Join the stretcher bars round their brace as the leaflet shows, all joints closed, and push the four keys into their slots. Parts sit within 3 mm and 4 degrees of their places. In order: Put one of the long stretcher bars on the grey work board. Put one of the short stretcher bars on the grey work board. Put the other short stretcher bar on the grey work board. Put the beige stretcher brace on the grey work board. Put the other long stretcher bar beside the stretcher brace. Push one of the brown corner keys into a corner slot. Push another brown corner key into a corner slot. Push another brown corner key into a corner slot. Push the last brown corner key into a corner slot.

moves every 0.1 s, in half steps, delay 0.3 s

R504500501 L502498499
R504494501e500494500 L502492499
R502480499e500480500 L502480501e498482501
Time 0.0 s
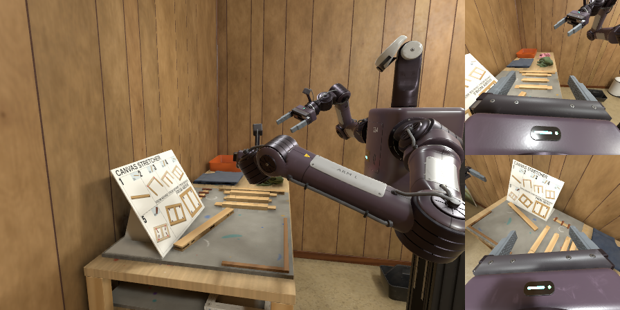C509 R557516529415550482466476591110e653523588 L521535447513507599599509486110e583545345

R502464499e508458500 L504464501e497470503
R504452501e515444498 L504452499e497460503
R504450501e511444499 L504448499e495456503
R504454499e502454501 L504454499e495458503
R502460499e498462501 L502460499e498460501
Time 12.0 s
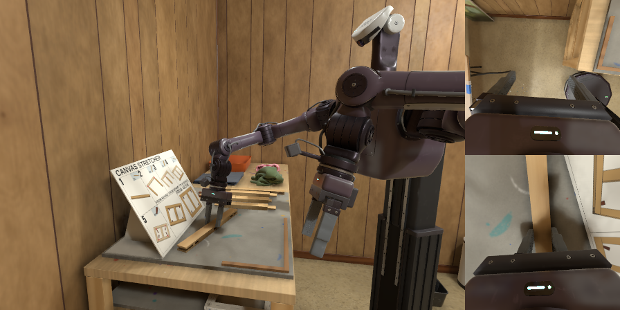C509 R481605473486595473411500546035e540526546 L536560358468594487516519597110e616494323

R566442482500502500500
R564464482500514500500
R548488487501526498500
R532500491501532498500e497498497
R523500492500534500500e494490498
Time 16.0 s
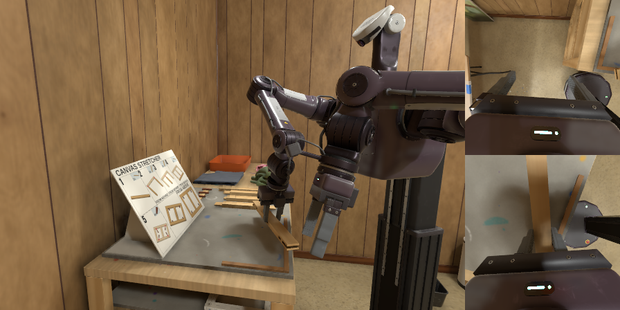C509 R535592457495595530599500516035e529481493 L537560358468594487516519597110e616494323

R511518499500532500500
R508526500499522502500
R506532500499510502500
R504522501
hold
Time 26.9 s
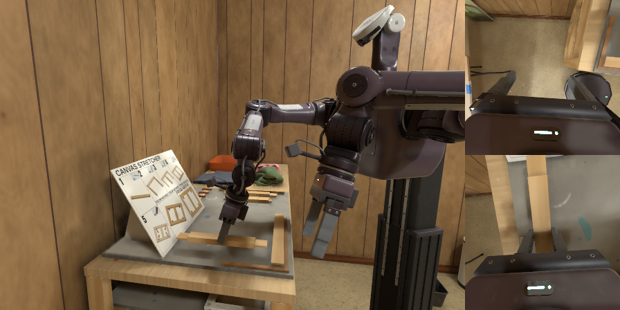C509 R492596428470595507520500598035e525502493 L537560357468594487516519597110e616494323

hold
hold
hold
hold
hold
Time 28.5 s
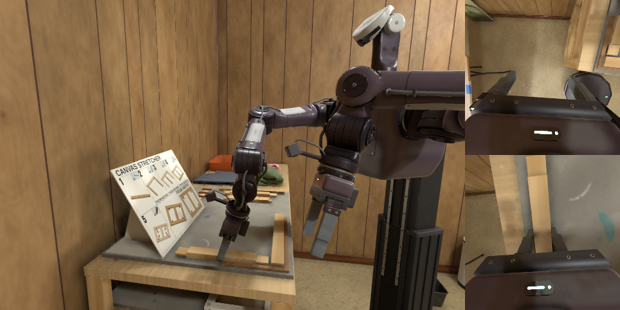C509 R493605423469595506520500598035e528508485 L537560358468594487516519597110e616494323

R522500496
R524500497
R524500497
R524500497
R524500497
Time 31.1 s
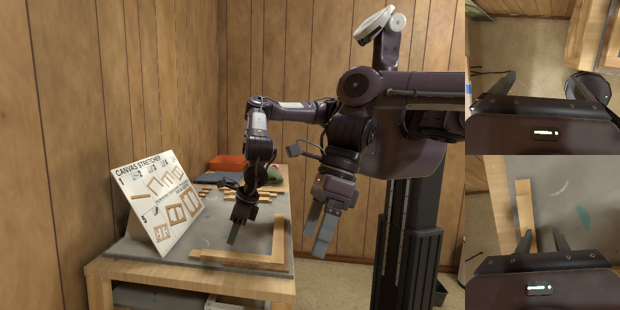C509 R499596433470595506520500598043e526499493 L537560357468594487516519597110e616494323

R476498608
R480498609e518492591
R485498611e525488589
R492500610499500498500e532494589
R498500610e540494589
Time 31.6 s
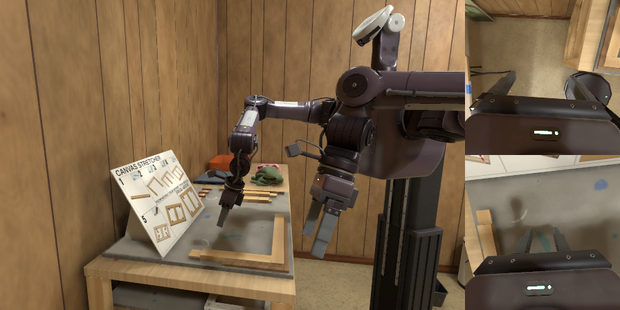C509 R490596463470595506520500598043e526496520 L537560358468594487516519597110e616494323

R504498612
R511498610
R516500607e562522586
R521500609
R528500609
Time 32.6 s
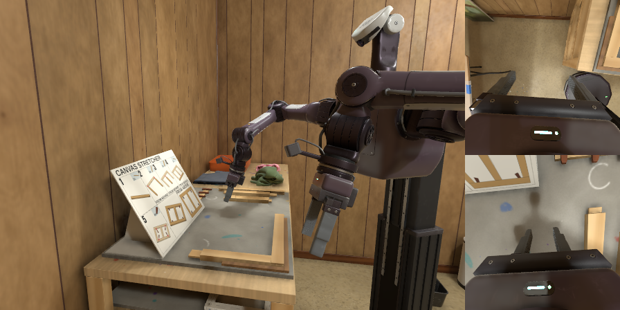C509 R496596523471595506519500598043e558499569 L536560358468594487516519597110e616494323

R560498593
R563500590
R566500585
R566498580
R559500574
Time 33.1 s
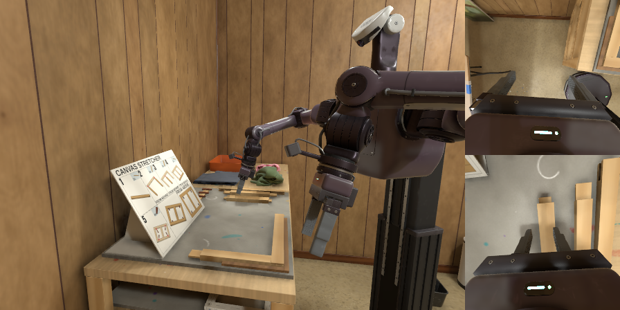C509 R510596550472596506519500598043e590508581 L536560358468594487516519597110e616494323

R544506555
R529512534
R514508515
R505502504
hold
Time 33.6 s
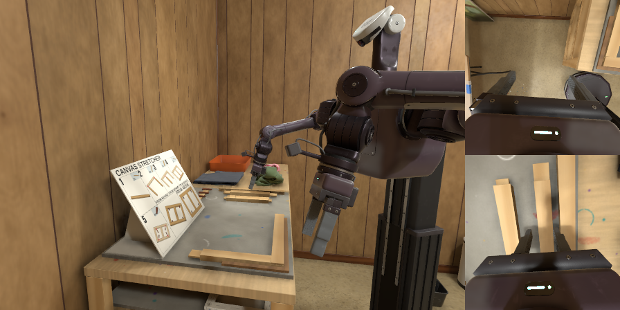C509 R525597569471596506519500598043e614511579 L537560358468594486516519597110e616494323

hold
R502498499
hold
R501498496
hold
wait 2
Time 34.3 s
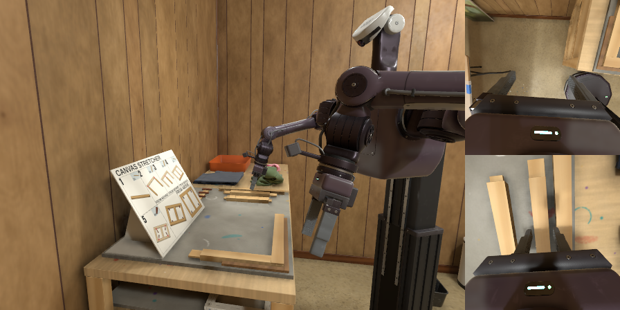C509 R526598571472596506519500598043e616511579 L537560358468594486516519597110e616494323

R499514498e489506501
R494528498e482506503
R491532502500500500500e476504503
R493530502
R496518501
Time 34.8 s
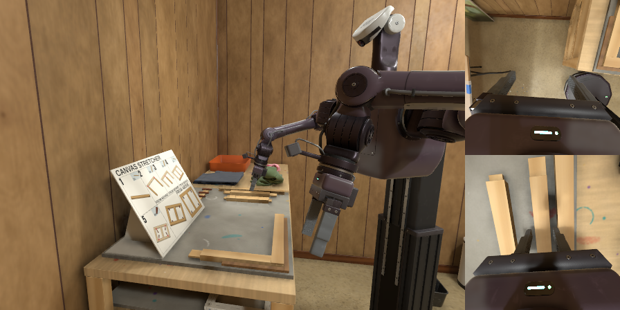C509 R526600570472596506519500598043e616511579 L537560358468594486516519597110e616494323

R500508500500500500500
hold
hold
R502498499500500500460
R501498498500500500460
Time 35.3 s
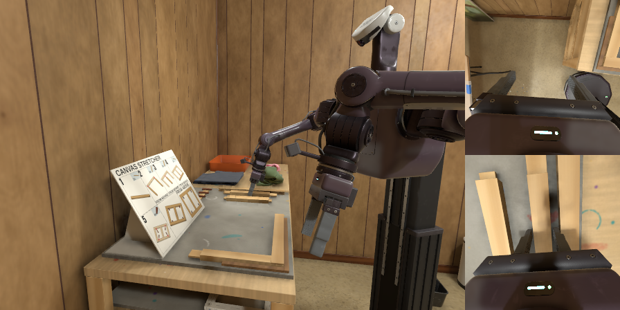C509 R524606571472596506519500598043e611511580 L536560358468594486516519597110e616494323

R501498498500500500460
hold
R502498499500500500464
hold
hold
hold
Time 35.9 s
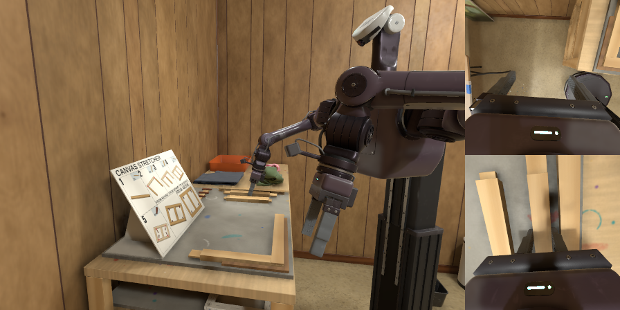C509 R524606570472596506519500598035e611511580 L536560358468594486516519597110e616494323

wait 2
R502470499
R502440494
R496426472e502502501
R491428445e482504503
R482452420e456496508
R477480403e433490509
R477496397
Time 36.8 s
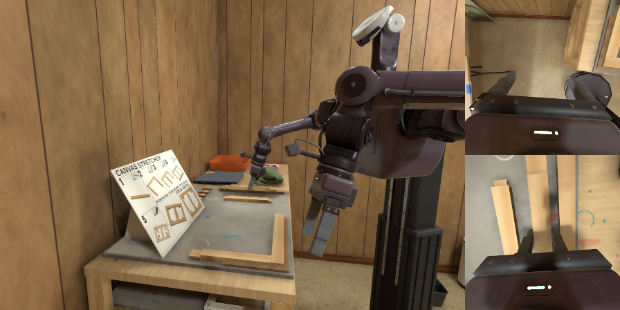C509 R523596568472596505519500598035e613511580 L537560358468594486516519597110e616494323

R477498397
R479498396
R481498396
R481498396
R479498396
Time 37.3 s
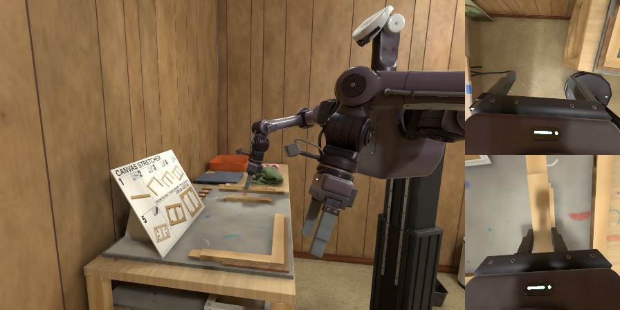C509 R517590542473596506520499598035e594508581 L536560358468594486516519597110e616494323

R479502397
R479512404e388480435
R483536424e412488438
R490558449
R499560477
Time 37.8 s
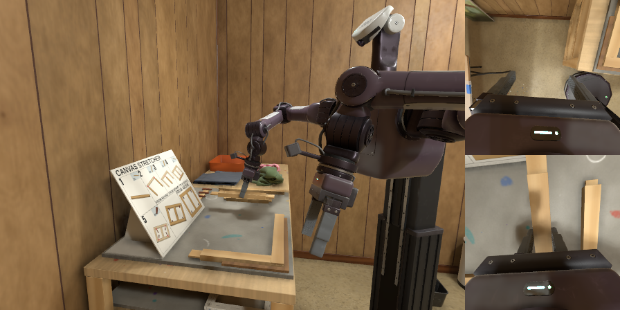C509 R511590513473596506519499598035e562501572 L536560358468594486516519597110e616494323

R502546494
R503524503
hold
hold
hold
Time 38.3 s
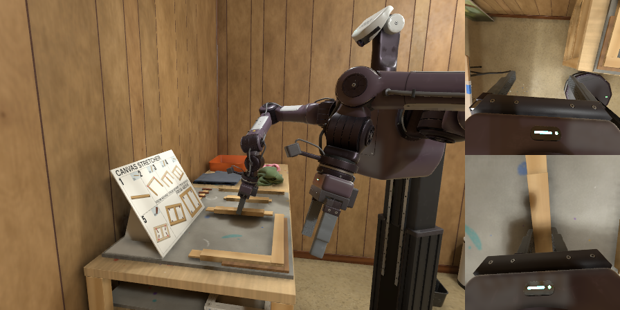C509 R508603501473596506519499598035e547503560 L536560358468594487516519597110e616494323

R504506499
R508514500
R515510500
R518500497
R522500496
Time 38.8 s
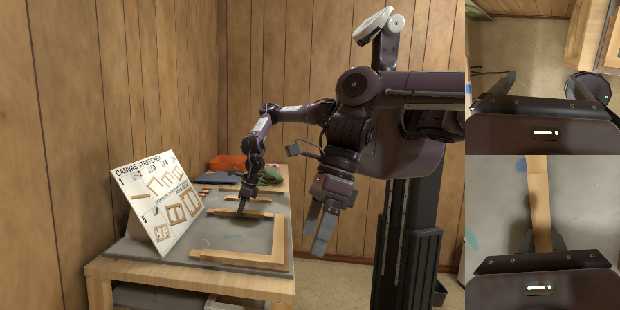C509 R508605501473596506519500598035e547503560 L536560358468594487516519597110e616494323

R523500494
R523500494
R524500497
R524500497
R522500496
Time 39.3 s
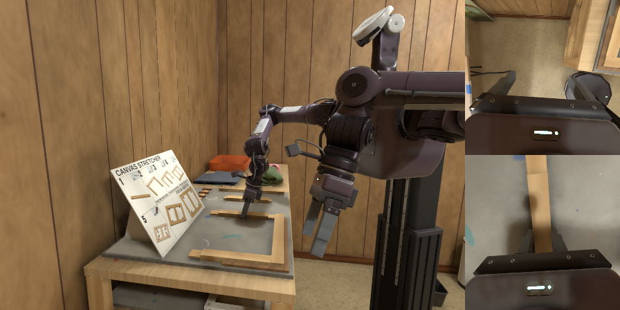C509 R512606500472596506519500598035e547504560 L537560358468594487516519597110e616494323

R518500495
R513500498
hold
R506500500
hold
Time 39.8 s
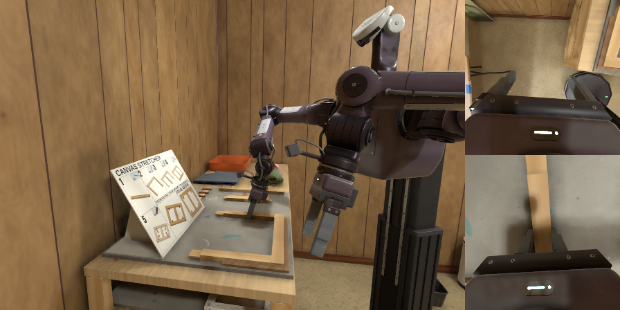C509 R518606499472596506519500598035e547505560 L537560358468594487516519597110e616494323

hold
R506500500500500500513
hold
hold
hold
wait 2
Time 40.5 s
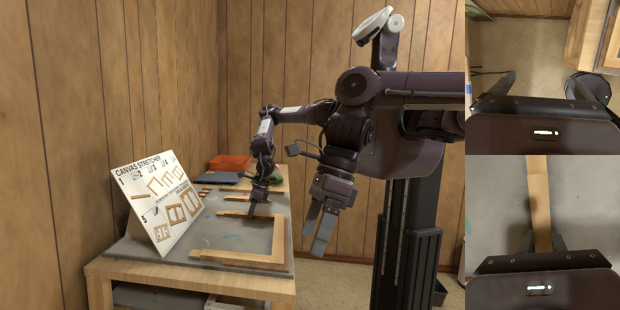C509 R518606499472596506519500598035e547505560 L536560358468594487516519597110e616494323

hold
hold
R500500500
R500496500
R502472501
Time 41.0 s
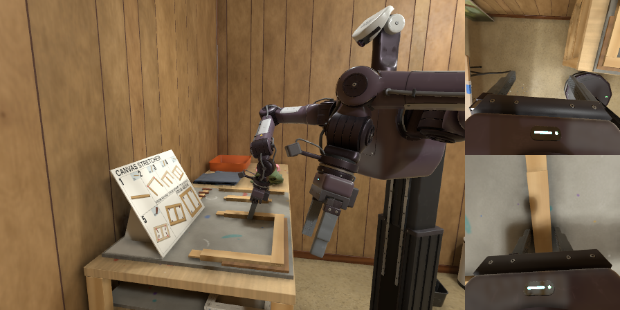C509 R519606499472596506519500598048e547505560 L537560358468594487516519597110e616494323

R503448505500500500510e510478509
R504436528e533474529
R505436554
R506460577
R508484592
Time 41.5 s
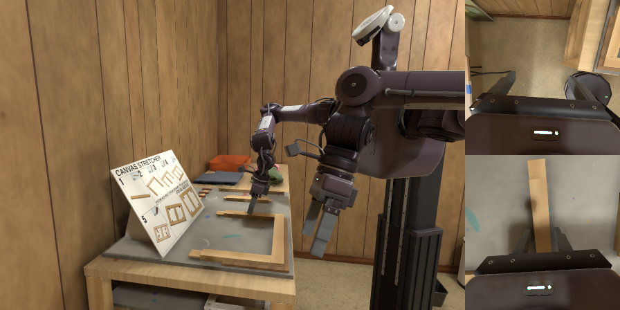C509 R519599499472596506519500598048e549502562 L536560358468594487516519597110e616494323

R507498600
R505500600
R506500598501500502500
R507500596
R508506590e584516506
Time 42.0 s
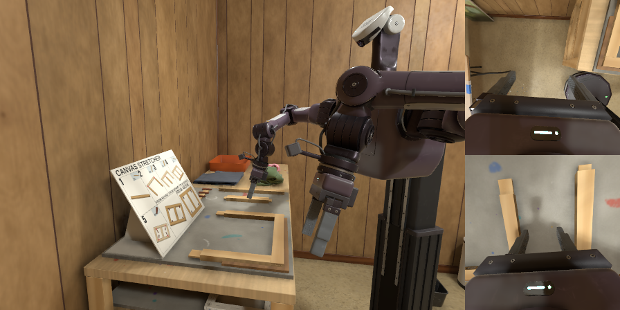C509 R520591523473596505519500598058e575504577 L537560358468594487516519597110e616495323

R509514576e561516500
R505526547
R502532521
R502522507
hold
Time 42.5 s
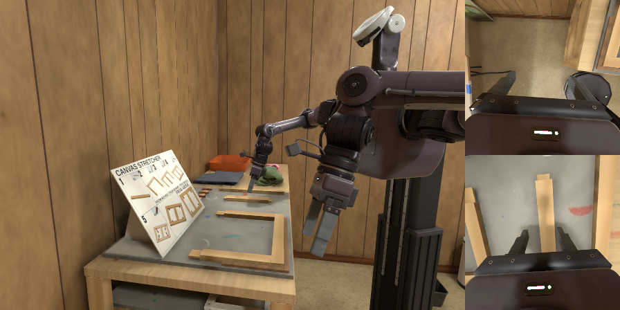C509 R522594547472596506519500598058e601509581 L537560358468594486516519597110e616494323

hold
hold
R498512501
R491528502
R492532500
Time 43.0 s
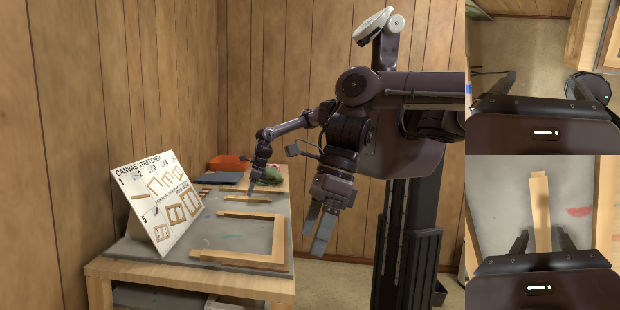C509 R522598548472596506519500598058e602509581 L536560358468594486516519597110e616494323

R494528500500500500460
R496518501499500502460
R500510500499500502460
hold
R502498501500500500460
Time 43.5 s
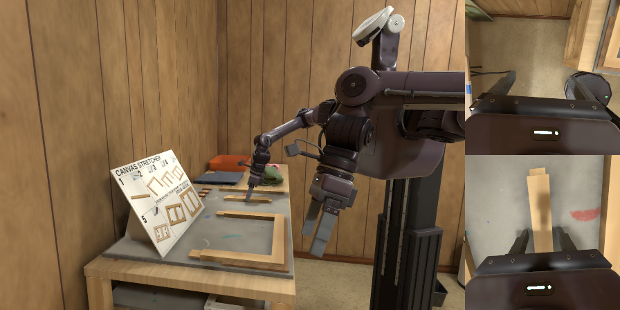C509 R519605548472596506519500598058e597508581 L536560358468594486516519597110e616494323

R500498500500500500490
R501498498500500500490
R502498499500500500490
hold
hold
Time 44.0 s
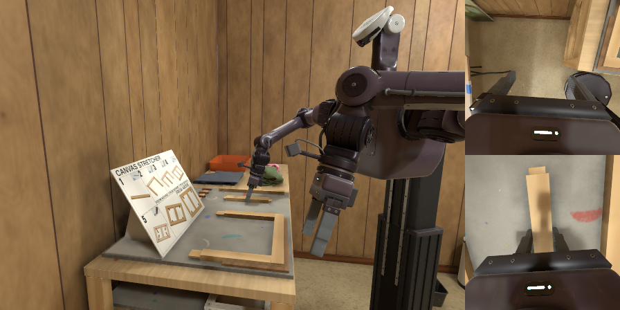C509 R519606549471596506519500598039e597508581 L536560358468594486516519597110e616494323

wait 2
R501470498
R498442491
R489444461
R474460427
R465480408
R465494400
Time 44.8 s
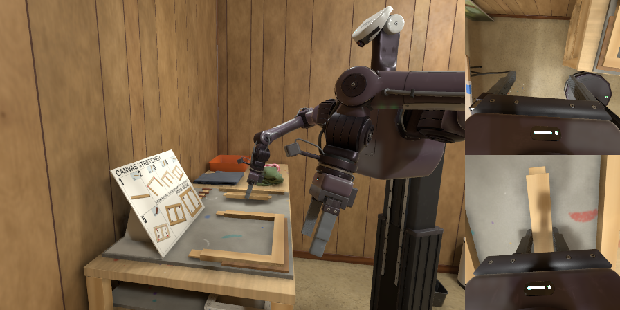C509 R519600548471596505519500598039e599508581 L536560358468594486516519597110e616494323

R472498398
R477496397e382476448
R481496398
R483496397
R486500393
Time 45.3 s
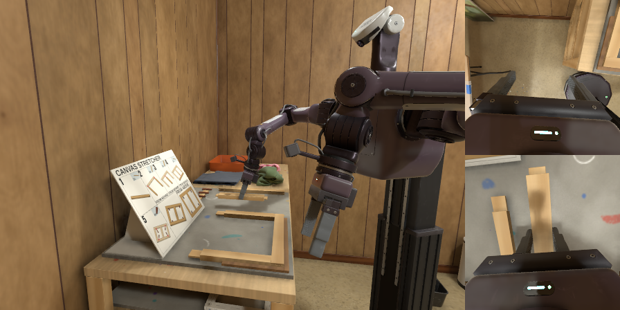C509 R510595523472596506519500598039e571504576 L536561358468594486516519597110e616494323

R488498394
R494498396e421490407
R498498395
R500498396
R504500397
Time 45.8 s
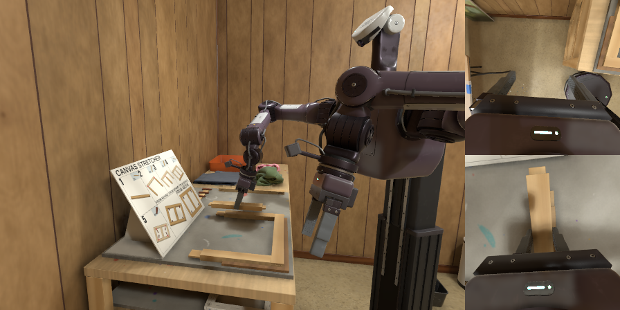C509 R505595494471596506519500598039e543500556 L536560358468594486516519597110e616494323

R504514409
R505530428
R505540462
R503538490e494516479
R501524502
